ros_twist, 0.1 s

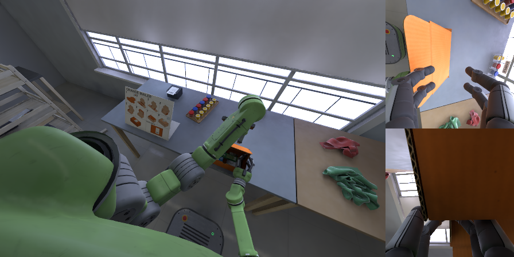R 540 -123 887, 100 -5 -2, 5 100 4, 0, tips 18 -6 146, 18 7 146, -18 6 146, -18 -6 145. L 559 -18 1062, 33 0 -95, 95 2 33, 59, tips 18 37 146, 18 -37 146, -18 -38 146, -18 38 146. Base. Camera 100 30 1602, 56 26 -79, 41 -91 0

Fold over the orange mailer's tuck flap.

right_twist: {linear: {x: 0.001, y: -0.004, z: -0.001}, angular: {x: 0.00, y: 0.00, z: 0.00}}
right_gripper: {position: 0.000}
right_thumb: {thumb_x: 0.000, thumb_y: 0.000, thumb_z: 0.000}
right_index: {index_x: 0.000, index_y: 0.000, index_z: 0.000}
right_middle: {middle_x: 0.000, middle_y: 0.000, middle_z: 0.000}
right_ring: {ring_x: 0.000, ring_y: 0.000, ring_z: 0.000}
left_twist: {linear: {x: -0.078, y: -0.011, z: -0.060}, angular: {x: 0.00, y: 0.00, z: 0.00}}
left_gripper: {position: 0.059}
left_thumb: {thumb_x: 0.000, thumb_y: 0.000, thumb_z: 0.000}
left_index: {index_x: 0.000, index_y: 0.000, index_z: 0.000}
left_middle: {middle_x: 0.000, middle_y: 0.000, middle_z: 0.000}
left_ring: {ring_x: 0.000, ring_y: 0.000, ring_z: 0.000}
cmd_vel: {linear: {x: 0.000, y: 0.000}, angular: {z: 0.00}}
